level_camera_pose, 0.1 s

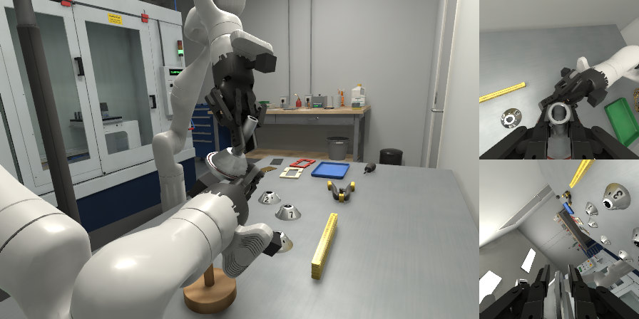R 7 167 475, 36 0 93, -58 78 22, 28. L 3 84 489, 11 85 -51, -74 -27 -61, 20. Camera 365, -1 25 97, 100 5 0
R502542369536500593442578522028 L501521372511585449426473439020

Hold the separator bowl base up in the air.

R502541369536501593442578522000 L501521372511585449426473439000
